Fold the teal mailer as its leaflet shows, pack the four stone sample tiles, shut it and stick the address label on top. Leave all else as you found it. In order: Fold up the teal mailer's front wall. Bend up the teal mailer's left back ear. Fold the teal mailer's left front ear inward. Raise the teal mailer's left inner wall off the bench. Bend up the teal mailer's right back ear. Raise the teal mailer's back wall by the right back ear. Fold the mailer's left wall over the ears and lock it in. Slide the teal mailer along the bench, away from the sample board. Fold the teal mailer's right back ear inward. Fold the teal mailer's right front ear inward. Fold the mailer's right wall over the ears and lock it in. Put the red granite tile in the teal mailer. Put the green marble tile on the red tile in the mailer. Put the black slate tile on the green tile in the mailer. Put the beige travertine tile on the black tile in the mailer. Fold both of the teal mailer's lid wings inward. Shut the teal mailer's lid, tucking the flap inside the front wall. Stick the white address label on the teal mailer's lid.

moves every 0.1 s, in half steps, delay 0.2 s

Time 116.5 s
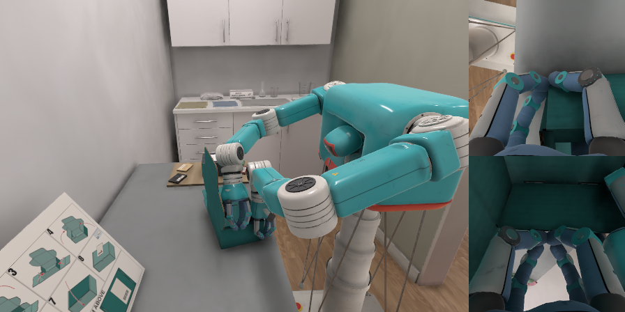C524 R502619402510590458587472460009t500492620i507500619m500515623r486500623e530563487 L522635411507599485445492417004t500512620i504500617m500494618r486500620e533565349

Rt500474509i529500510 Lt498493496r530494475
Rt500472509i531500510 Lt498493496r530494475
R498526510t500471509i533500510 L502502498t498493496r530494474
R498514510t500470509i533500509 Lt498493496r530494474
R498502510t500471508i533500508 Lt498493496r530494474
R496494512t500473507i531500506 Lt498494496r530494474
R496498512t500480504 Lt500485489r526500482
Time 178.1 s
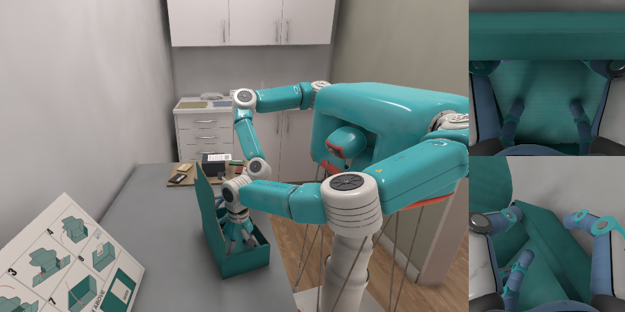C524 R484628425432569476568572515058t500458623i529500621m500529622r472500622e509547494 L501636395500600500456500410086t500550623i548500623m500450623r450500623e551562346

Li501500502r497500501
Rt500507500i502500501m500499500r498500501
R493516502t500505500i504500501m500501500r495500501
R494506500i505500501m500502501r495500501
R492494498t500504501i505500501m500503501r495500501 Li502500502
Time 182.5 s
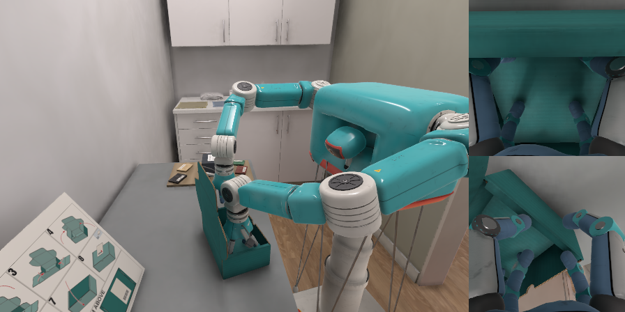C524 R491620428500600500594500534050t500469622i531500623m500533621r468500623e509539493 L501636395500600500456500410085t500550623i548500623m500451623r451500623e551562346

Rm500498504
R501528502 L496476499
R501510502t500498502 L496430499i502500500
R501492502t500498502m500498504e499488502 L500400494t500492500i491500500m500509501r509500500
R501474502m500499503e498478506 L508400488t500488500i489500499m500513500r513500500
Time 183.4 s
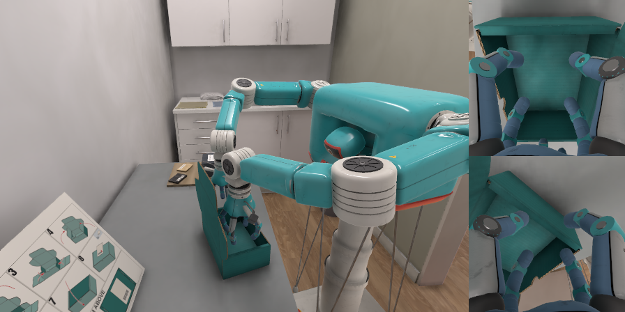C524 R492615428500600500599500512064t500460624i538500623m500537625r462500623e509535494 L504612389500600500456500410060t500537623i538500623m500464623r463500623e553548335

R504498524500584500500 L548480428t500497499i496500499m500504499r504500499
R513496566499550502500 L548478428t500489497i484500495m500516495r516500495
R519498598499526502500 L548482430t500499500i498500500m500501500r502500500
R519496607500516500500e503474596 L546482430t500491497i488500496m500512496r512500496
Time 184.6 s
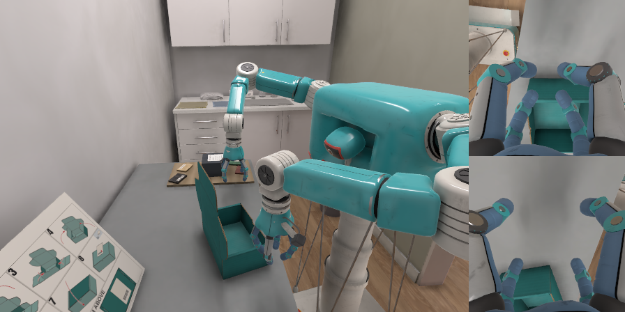C524 R500614480500600500575500434092t500448623i552500623m500553624r448500623e518523541 L521605362500600500458500409036t500525623i524500623m500476623r476500623e573542312

R519496605500514500500e560490576
R519496605502514501500e565492573
R519498605502516501500
R517498604501516498500
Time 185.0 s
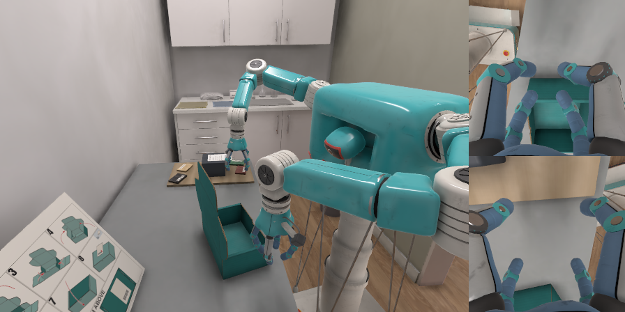C524 R504613503500600500568500426092t500448623i552500623m500553624r448500623e531521559 L521605362500600500458500409036t500525623i524500623m500475623r475500623e573542312

R519496605501516498500
R519496605500516500500
R515498581500512500500
R508498539
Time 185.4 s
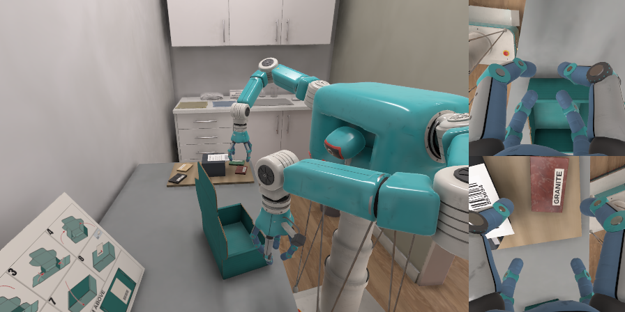C524 R508613525500600500558500419092t500448623i552500623m500553624r448500623e549521572 L521605362500600500458500409036t500525623i524500623m500475623r475500623e572542312

hold
hold
hold
hold
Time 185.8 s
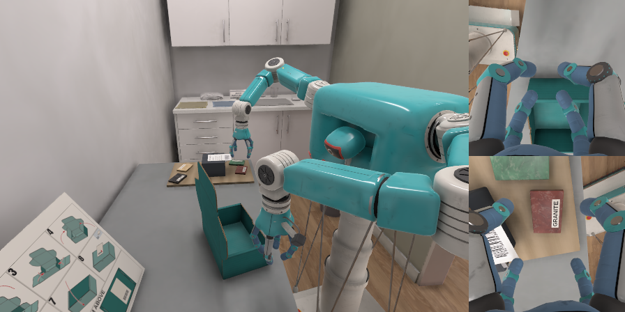C524 R509613530500600500556500417092t500448623i552500623m500553624r448500623e553521574 L521605362500600500458500409036t500525623i524500623m500475623r475500623e572542312

hold
R502494501
hold
hold
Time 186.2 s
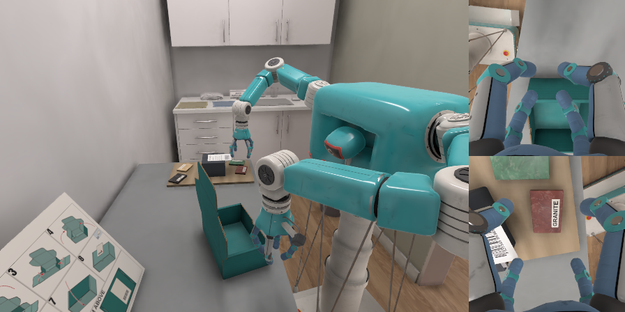C524 R509613530500600500556500417092t500448623i552500623m500553624r448500623e553521574 L521605362500600500458500409036t500525623i524500623m500475623r475500623e573542312

R502498501
hold
R500506500
R500542494
R497578487
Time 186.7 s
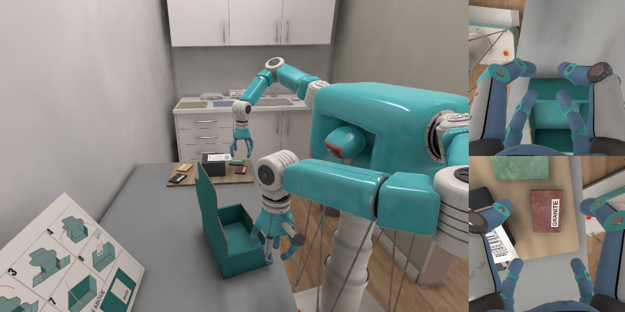C524 R509613530500600500556500417092t500448623i552500623m500553624r448500623e553521574 L521605362500600500458500409036t500525623i524500623m500475623r475500623e573542312

R497584489
R494576498r492500500e451526474
R489560501r490500500
R487540501t500506500i496500500m500497500r503500500
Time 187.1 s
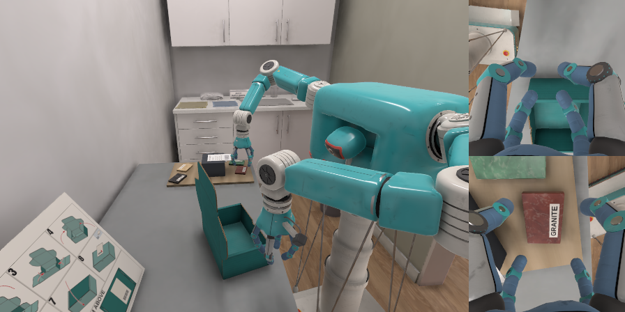C524 R511628529500600499557499418092t500448623i552500623m500553624r454500624e543526570 L521605362500600500458500409036t500525623i524500623m500475623r475500623e573542312

R500520500t500513500i488500500m500489500r510500500
R504506501m500489500
Rt500509500i487500501m500489500r511500500
Rt500496500i488500501m500488500r511500500
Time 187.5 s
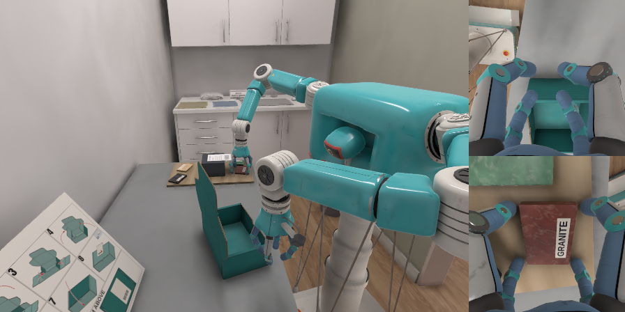C524 R509635528500600500556499417081t500456624i550500623m500550623r453500624e539528568 L521605362500600500458500409036t500525623i524500623m500475623r475500623e573542312

Rt500503499i495500500m500496500r505500499
Rt500512497i483500498m500487498r514500497
Rt500520495i473500495m500476494r525500494
R501502502t500519495i469500493m500471492r528500492
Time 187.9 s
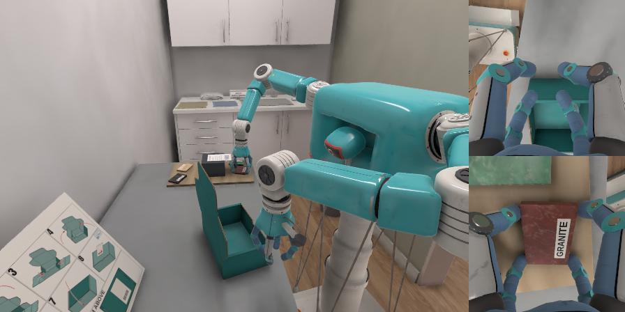C524 R509634528501600500556499417074t500458623i548500623m500545623r456500623e539528568 L521605362500600500458500409036t500525623i524500623m500475623r475500623e573542312

R501476502i470500494m500471493r526500493
R501446502i472500494m500472493
R502426501
R504420501i472501494r526501493
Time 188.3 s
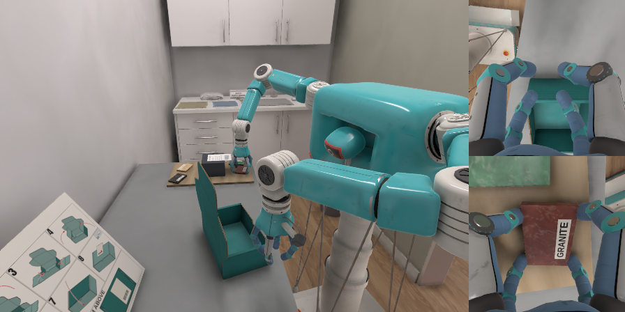C524 R509632529501600500556499417069t500461623i546500623m500543623r458500623e542526570 L521605362500600500458500409036t500525623i524500623m500475623r475500623e572542312

R502422501
R502430501
R502456501
R502482499i472501494r526501493
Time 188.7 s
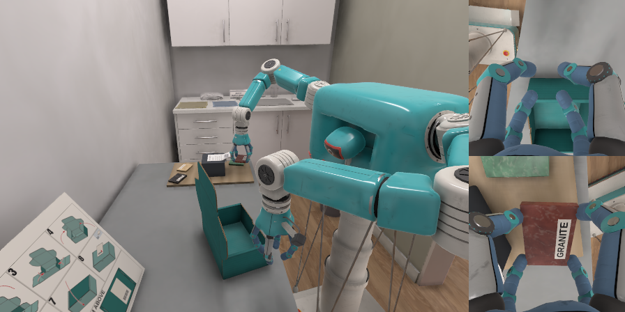C524 R509616529500600500556500417069t500461623i546500623m500543623r458500623e551521573 L521605362500600500458500409036t500525623i524500623m500475623r475500623e572542312

Ri472501494r526501493
Ri472502494r526501493
R500496494i472502494r526502493
R496496453500496500500i472502494r526502493
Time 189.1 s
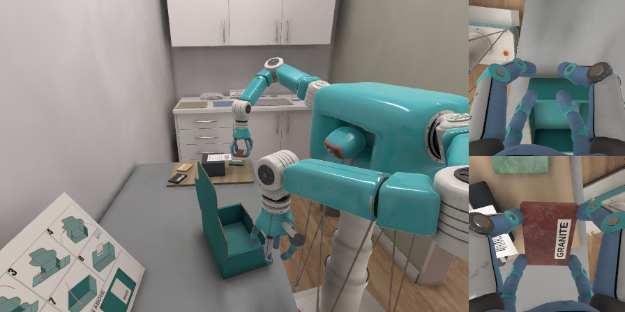C524 R509612529500600500556500417069t500461623i546500623m500543623r458500623e552521574 L521605362500600500458500409036t500525623i524500623m500475623r475500623e572542312

R493496409500488500500i472502494r526502493e429496456
R491496388500486500500i472502494r526502493e415494440
R491494386500486500500i472502494r526502493
R493494388500486500500i472502494r526502493
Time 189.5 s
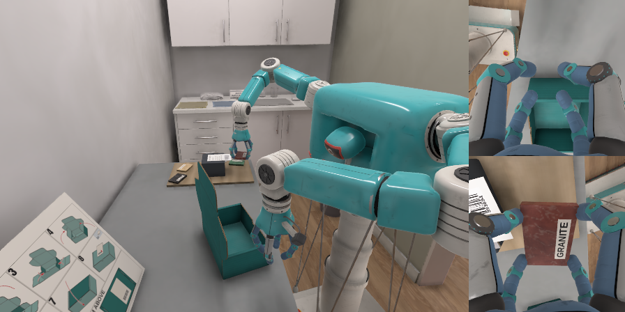C524 R508612516500600500561500420069t500461623i546500623m500543623r458500623e539520566 L521605362500600500458500409036t500525623i524500623m500475623r475500623e572542312

R493496388499486502500i472502494r526502493
R493496388499486502500i472503494r526503493
R491494388500486500500i472503494r526503493e438500407
R491494388500486500500i472503494r526503493e444504400
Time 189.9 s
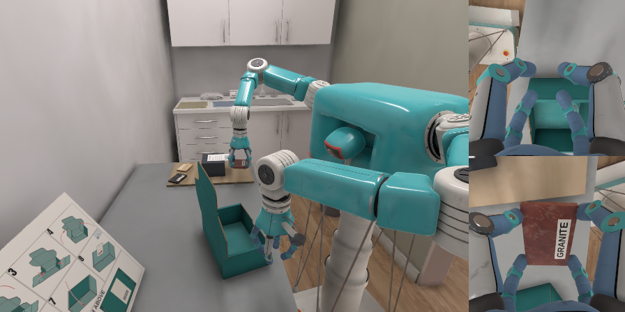C524 R506612491500600500569500427069t500461623i546500623m500543623r458500623e523521548 L521605362500600500458500409036t500525623i524500623m500475623r475500623e573542312

R493496388500486500500i472503494r526503493e454508403
R493496388498486499500i472503494r526503493e462512403
R492494390498486499500i472503494r526503493e471510401
R492494390499486502500i472503494r526503493
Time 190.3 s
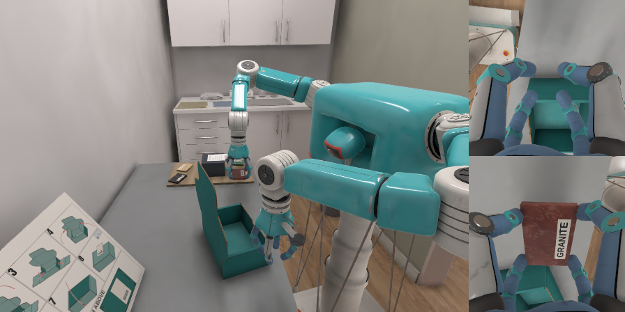C524 R503612467500600501576500435069t500461623i546500623m500543623r458500623e512523526 L521605362500600500458500409036t500525623i524500623m500475623r475500623e573542312

R493494388499486502500i472504494r526503493
R493494388500486500500i472504494r526504493
R493494388498486499500i472504494r526504493
R492496390498486499500i472504494r526504493e507520398
